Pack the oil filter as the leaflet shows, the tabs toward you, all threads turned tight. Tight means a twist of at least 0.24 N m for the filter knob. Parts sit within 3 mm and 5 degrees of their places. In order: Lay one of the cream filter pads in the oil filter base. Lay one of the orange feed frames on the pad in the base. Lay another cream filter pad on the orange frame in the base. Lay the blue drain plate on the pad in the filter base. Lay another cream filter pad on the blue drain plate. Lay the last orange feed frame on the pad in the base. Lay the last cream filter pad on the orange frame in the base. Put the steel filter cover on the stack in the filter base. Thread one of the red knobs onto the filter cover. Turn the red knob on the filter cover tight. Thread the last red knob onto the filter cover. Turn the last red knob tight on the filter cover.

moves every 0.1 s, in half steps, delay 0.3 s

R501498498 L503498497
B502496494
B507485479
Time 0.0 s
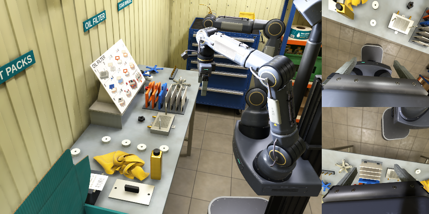C532 R566650601500600500499500400110e641592578 L551641515500600500501500600110e601592456

B512472461
L499502511 B515464452
R502502508 B515465454
B512474465
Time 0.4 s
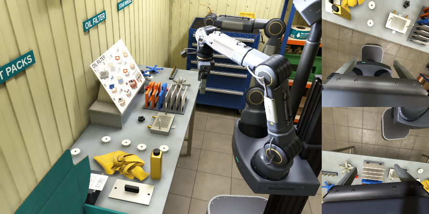C532 R570649611500600500493500400110e643592585 L549640526500600500507500600110e596592465

B505489483
hold
hold
hold
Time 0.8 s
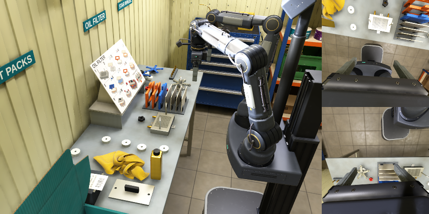C532 R577650631500600499483499402110e647592596 L547641549500600499518501598110e588592482

hold
hold
hold
hold
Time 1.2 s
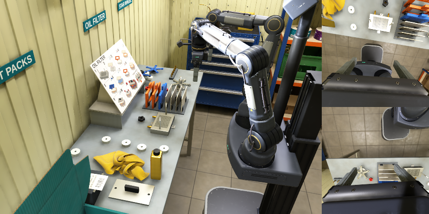C532 R577650630500600500483500401110e647592595 L547641548500600500517500598110e588592482

R498502494500494500460 L502500488
R491508493500486500460 L500504478
R484516487500478500460 L498506460
R478522483500470500500 L499508440500502500500
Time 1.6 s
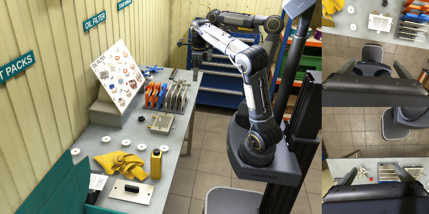C532 R577650630500600500485500401110e647592596 L547641547500600500517500598110e588592481

R473526481501464502500 L496512419
R473526481501464502460 L495516405500502500500
R473524481500466500460 L495518396500502500500
R473526481500464500460 L495518391500502500500
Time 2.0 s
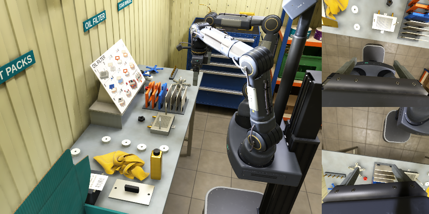C532 R571656627500600500509500400075e644592598 L546644533500600500518500598110e591591471

R473526483500464500460 L494516394500504500500
R473526483501464502460 L494516394
R473524483501466502472 L494518394
R473526483500464500500 L495518391498502501500
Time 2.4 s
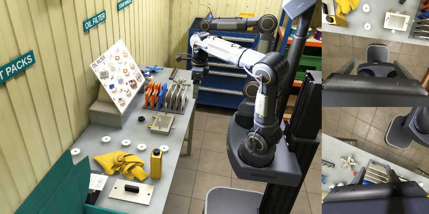C532 R564662623501600500536499407038e639593601 L545648510500600501521499598110e599591456

R472526486500464500500 L494518394498504501500
R472526486500466500500 L495518396
R473524483501466502500 L495516400500502500500
R473526483501464502500 L495516406500502500500
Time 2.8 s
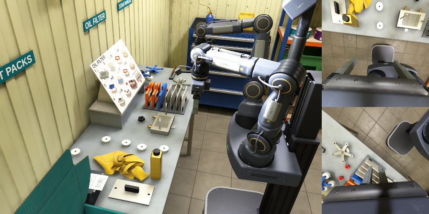C532 R558667620501600500558499418017e633593603 L543652489500600500522500597110e609593446

R473526483500464500500 L497512430
R474526485500466500500 L497506458
R472526486501464502500 L500502478
R474526485500464500500
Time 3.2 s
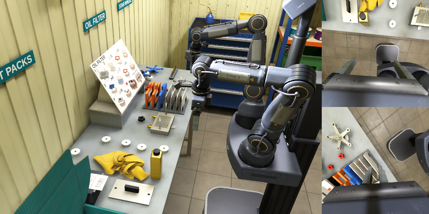C532 R552673617501600500577499436017e627594606 L542655470500600501524499597110e615594442

R477530486500468500500
R477534488500472500500
R480542489501476502500
R485550491499480503500
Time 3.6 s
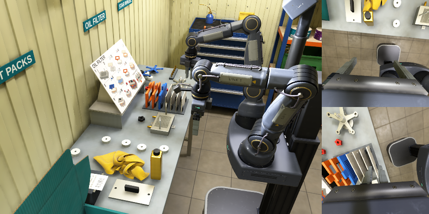C532 R546679614501600500591499459017e620596608 L542656467500600500524499597110e616594442

R492556492498486501500
R496556495500490500500
R499544498
R500528500
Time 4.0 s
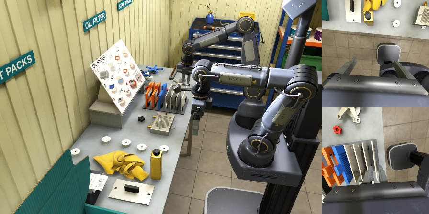C532 R542692611501600500597499475017e613599610 L542656467500600500524500597110e616594442

R502514499
hold
hold
hold
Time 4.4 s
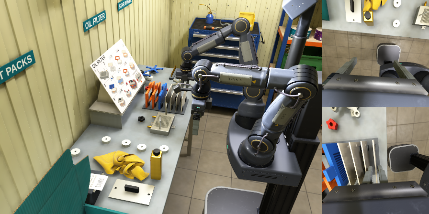C532 R542698611500600500597500476017e610600612 L542656467500600500524500597110e616594442

hold
hold
R503496501 L504498498
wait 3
R502508499
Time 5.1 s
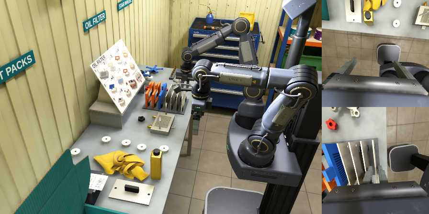C532 R542697611500600500597500476017e610600612 L542656467500600500524500597110e616594442

R502516499
R501522502
R499524503
R500520500
R502512499
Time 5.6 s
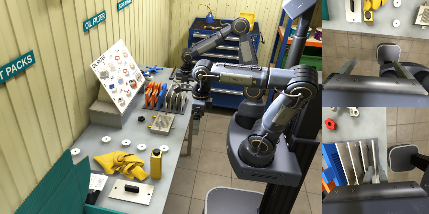C532 R542701612500600500597500476017e609601612 L542656467500600500524500597110e616594442

hold
R503500501
R502500499501500502483
hold
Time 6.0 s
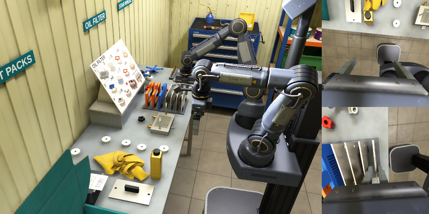C532 R542704612500600500597500476017e607602613 L542656467500600500524500597110e616594442

R502498499
hold
hold
hold
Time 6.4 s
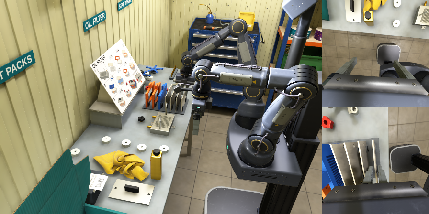C532 R542704612500600500597500476003e607602613 L542656467500600500524500597110e616594442

R500480500
R502458499
R504434498502500504500
R503416497503500507500
R502404490505500517500
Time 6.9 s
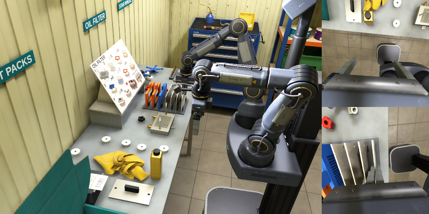C532 R542700612500600500597500476003e609601612 L542656467500600500524500597110e616594442

R504406483507500527500
R500426474511502532500
R491448463514502533500
R481476454516502532500
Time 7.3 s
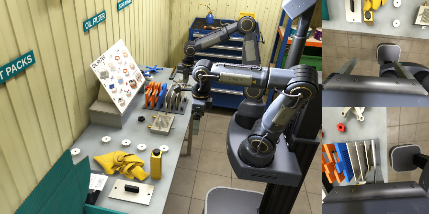C532 R542683610490599503596510476003e623595607 L542656467500600500524500597110e616594442

R474494448516504532500
R472500444516506532500
R472500443518504532500
R472500443518504532500
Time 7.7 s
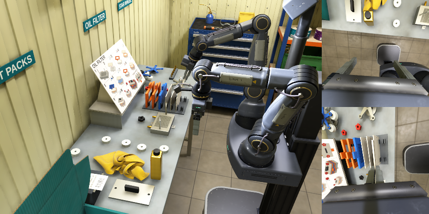C532 R538674600463592516589540477003e632593603 L542656467500600500524500597110e616594442

R472500443516504532500
R475504445514504533500
R476510447512502534500
R476518454510498535500
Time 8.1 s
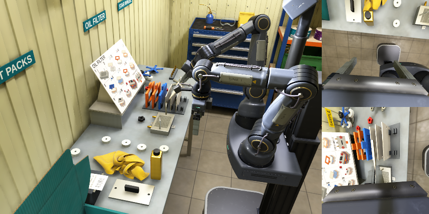C532 R532674589446579528578560481003e627593603 L542656467500600500524500597110e616594442

R476524458507494536500
R478530457505492537500
R478532457505492537500e396530481
R479532455505490537500e383542475
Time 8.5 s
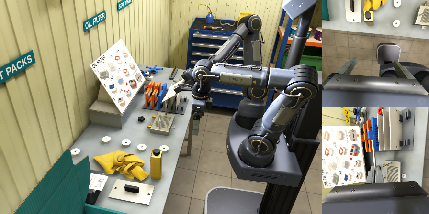C532 R526677578427560534560579487003e612595600 L542656467500600500524500597110e616594442

R479532455505490537500
R479530455505490537500
R482530458504492535500
R487532464504494531500
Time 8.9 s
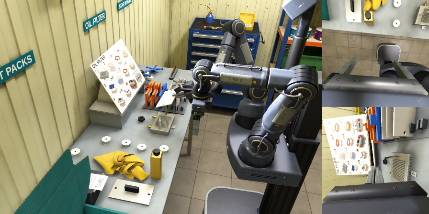C532 R521686567410534529534594494003e588603594 L542656467500600500524500597110e616594442

R492532475504494524500
R497526488503496516500
R500520496502498510500e473528468
hold
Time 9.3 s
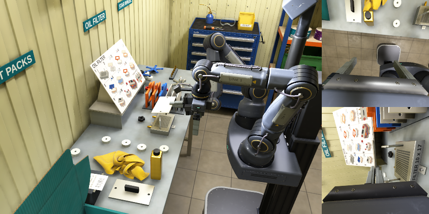C532 R517693559404512524512599498003e567618582 L542656467500600500524500597110e616594442

R503502501
hold
hold
hold
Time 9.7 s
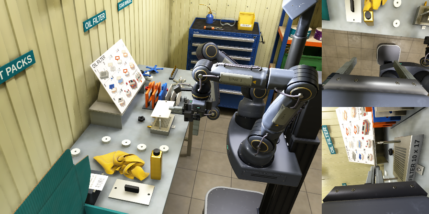C532 R517696558403507524507600499003e564622578 L542656467500600500524500597110e616594442

hold
hold
R502500504
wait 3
R504498498498502501500e502498490
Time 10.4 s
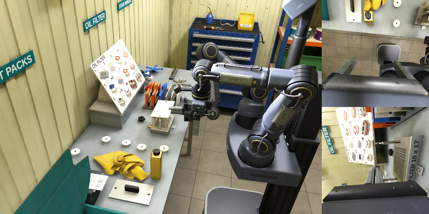C532 R517696559403507524507600499003e564622578 L542656467500600500524500597110e616594442

Re503496481
R504502500
R503508501e499502481
R501516502499500498500e497504477
R502522499498500496500e495506478
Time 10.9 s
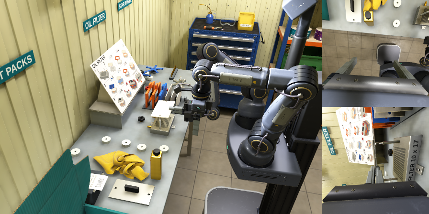C532 R517697558403507525507600498003e564622576 L542656467500600500524500597110e616594442

R503536501496500491500e493508479
R503546501496500486500e492514486
R501548502496500486500e488518497
R501544502496500486500
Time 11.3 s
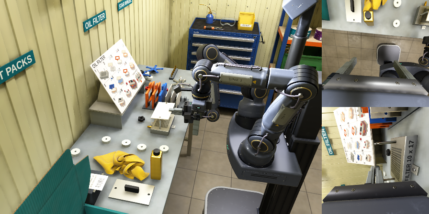C532 R517701558403510524509600498003e563623571 L542656467500600500524500597110e616594442

R503532501497500488500
R503518501
R502508499499500498500
hold
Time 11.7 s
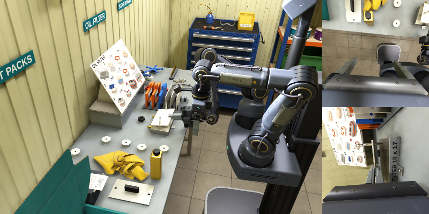C532 R517712558405521524521598495003e561626571 L542656467500600500524500597110e616594442

hold
hold
R503498501500500500510
hold
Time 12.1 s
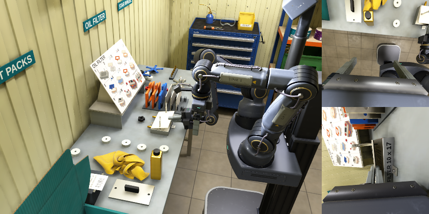C532 R517713558406522524522597495003e560627570 L542656467500600500524500597110e616594442

hold
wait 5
R514498498
R526496495
R533480497500504494500
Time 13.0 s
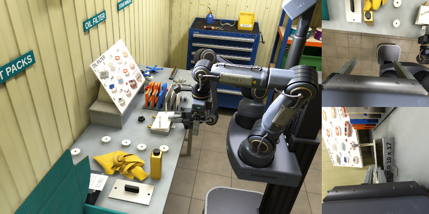C532 R517713558406522524522597495013e560627571 L542656467500600500524500597110e616594442

R536462502498508486500
R526440511497512477500
R515426520497514471508
R504428531495512467500
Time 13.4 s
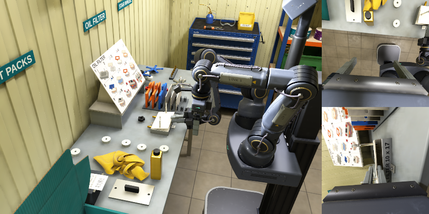C532 R522710558407526526525597494013e565621571 L542656467500600500524500597110e616594442

R493442540495508467500
R480456550492504466500
R470462558492500464500
R468466563492498464500
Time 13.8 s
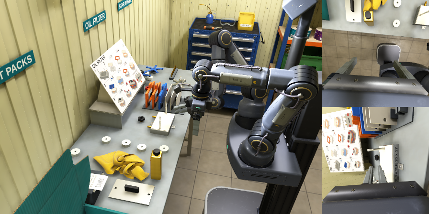C532 R525696563418546533545589488013e588602587 L542656467500600500524499597110e616594442

R468466563491500467500
R468468563491500467500
R470470563492498466500
R471478564490498465500
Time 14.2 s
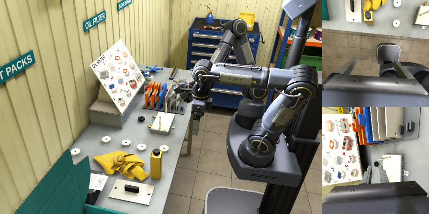C532 R517686577435570529568571482021e603597598 L542656467500600500524500597110e616594442

R474486567488498466500
R476496571486496467500
R478502572484496468500
R479506569485498469500
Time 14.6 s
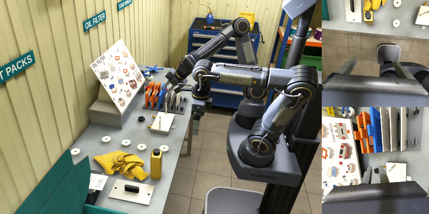C532 R510682590453585524582552478021e603599604 L542656467500600500524500597110e616594442

R477506570485498469500
R478506572484496468500
R478508572485496469500
R480512561487498475500
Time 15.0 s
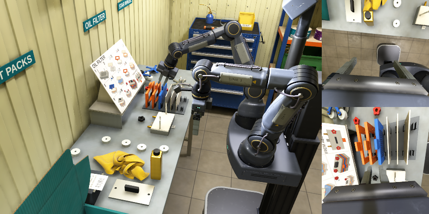C532 R505682605475596512593528475021e593607611 L542656467500600500524500597110e616594442

R485520547491498480500
R495524528495500489500
R499524513498500496500
R502512504
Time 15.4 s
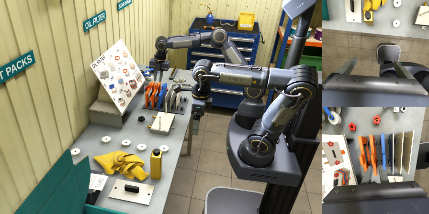C532 R500685620496600501597504475021e579621615 L542656467500600500524500597110e616594441

hold
hold
hold
hold
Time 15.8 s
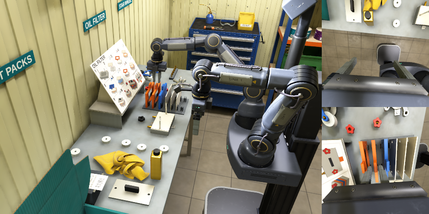C532 R499689623500600499597500476021e577623615 L542656467500600500524500597110e616594441

hold
R503498497
hold
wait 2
R502510499
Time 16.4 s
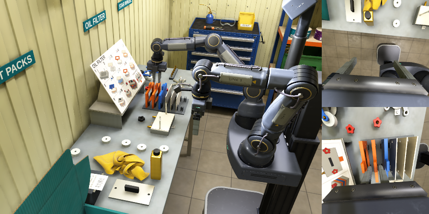C532 R499689622500600500597500476021e577623615 L542656467500600500524500597110e616594441

R502522499
R502532499502500499500e495514509
R501534497
R503528497
R502516499
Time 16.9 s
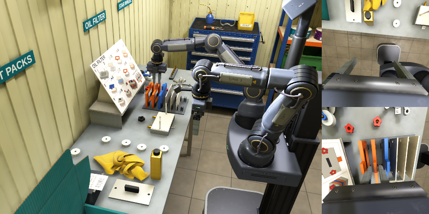C532 R499694622500600500597500476021e577625616 L542656467500600500524500597110e616594441

hold
R502502499
R502500499500500500479
hold
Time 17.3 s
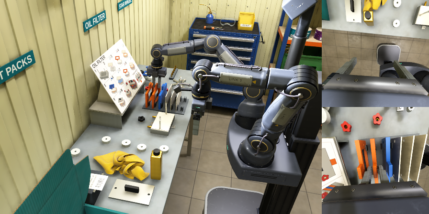C532 R499698622500600500597500476021e576626617 L542656467500600500524500597110e616594441

hold
hold
hold
hold
